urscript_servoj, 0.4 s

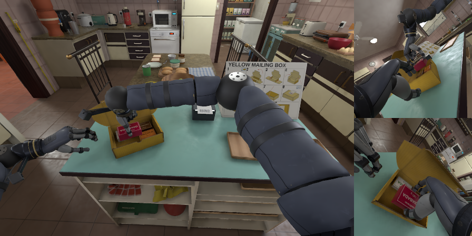R joints 96 12 -99 84 61 -74 71, 612 23 113, -1 -9 -100, 99 11 -2, 36, tips 16 11 124, 15 79 126, 6 45 63, -10 42 56, -22 42 51. L joints 38 37 -24 74 121 -70 -77, 595 176 89, 19 -68 -70, -15 69 -71, 45, tips 15 -17 125, 24 -77 125, 6 -77 126, -10 -41 66, -21 -39 60. Torso joints 651. Base. Head -19 40. Camera 131 -27 533, 73 -25 -64, -32 -95 0
servoj([1.6842, 0.2020, -1.7256, 1.4716, 1.0678, -1.2954, 1.2420]) # right
rq_move(159) # right
set_thumb([0.016, 0.011, 0.124]) # right
set_index([0.015, 0.079, 0.126]) # right
set_middle([0.006, 0.045, 0.063]) # right
set_ring([-0.010, 0.042, 0.056]) # right
set_little([-0.022, 0.042, 0.051]) # right
servoj([0.6608, 0.6400, -0.4110, 1.2910, 2.1136, -1.2145, -1.3518]) # left
rq_move(135) # left
set_thumb([0.015, -0.017, 0.125]) # left
set_index([0.024, -0.077, 0.125]) # left
set_middle([0.006, -0.077, 0.126]) # left
set_ring([-0.010, -0.041, 0.066]) # left
set_little([-0.021, -0.039, 0.060]) # left
set_torso([0.651])
set_base([0.000, 0.000, 0.0000])
set_head([-0.3261, 0.6957])

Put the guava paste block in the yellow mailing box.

servoj([1.6770, 0.1502, -1.7156, 1.4109, 1.0659, -1.2830, 1.2197]) # right
rq_move(200) # right
set_thumb([0.016, 0.023, 0.123]) # right
set_index([0.016, 0.067, 0.124]) # right
set_ring([-0.011, 0.042, 0.057]) # right
set_little([-0.021, 0.041, 0.052]) # right
servoj([0.6609, 0.6402, -0.4098, 1.2883, 2.1153, -1.2166, -1.3549]) # left
rq_move(136) # left
set_ring([-0.010, -0.040, 0.065]) # left
set_little([-0.021, -0.039, 0.059]) # left
set_base([0.000, 0.000, 0.0004])
